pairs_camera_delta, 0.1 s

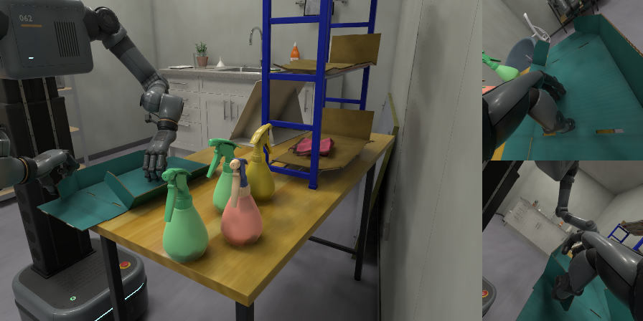R -476 47 934, 22 56 80, 29 -82 50, 30, tips 17 15 108, 27 78 109, 6 44 75, -13 40 66. L -262 40 1068, 2 94 33, 24 -33 91, 54, tips 17 -11 123, 27 -84 124, 6 -79 124, -16 -82 121. Base. Camera 413, -1 -94 -34

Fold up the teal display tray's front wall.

R: position x=+35 y=-12 z=+4 rotation rx=+0.0 ry=+0.0 rz=+0.1 grip=-1 thumb thumb_x=+0 thumb_y=+1 thumb_z=-1 index index_x=+0 index_y=+0 index_z=+0 middle middle_x=+0 middle_y=+0 middle_z=+0 ring ring_x=+0 ring_y=+0 ring_z=+0 | L: position x=+0 y=+16 z=+11 rotation rx=+0.5 ry=+0.1 rz=+0.3 grip=-15 thumb thumb_x=+0 thumb_y=-7 thumb_z=+0 index index_x=+0 index_y=+4 index_z=+0 middle middle_x=+0 middle_y=+0 middle_z=+0 ring ring_x=+0 ring_y=+0 ring_z=+0 | base forward=+0 left=+0 turn_left=+0.0
